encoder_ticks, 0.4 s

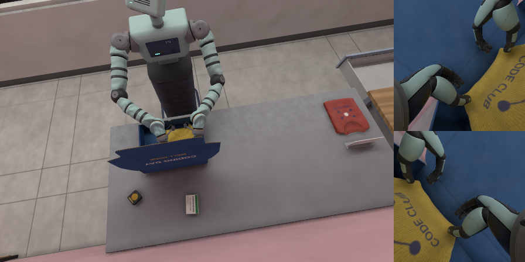R joints 73 29 -63 65 24 -43 77, 733 -52 863, 45 11 -89, 86 21 47, 29, tips 13 19 104, 18 60 105, 3 60 105. L joints 61 22 -37 66 23 -46 51, 733 72 863, 45 -12 -88, -86 21 -47, 28, tips 13 -19 105, 18 -59 106, 4 -60 105. Torso joints 207. Base. Camera 1046 90 1889, -40 1 -92, 17 98 -6
2879,2380,1329,2782,2323,1555,2926,29,13,19,104,18,60,105,3,60,105,2739,2303,1631,2801,2309,1528,2631,28,13,-19,105,18,-59,106,4,-60,105,207,0,0,2048

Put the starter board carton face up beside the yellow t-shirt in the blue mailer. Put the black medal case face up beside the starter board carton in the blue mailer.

2881,2383,1331,2789,2327,1549,2926,29,12,18,104,17,60,105,3,60,105,2741,2304,1632,2806,2313,1522,2630,28,13,-19,105,18,-59,106,4,-60,105,207,0,0,2048
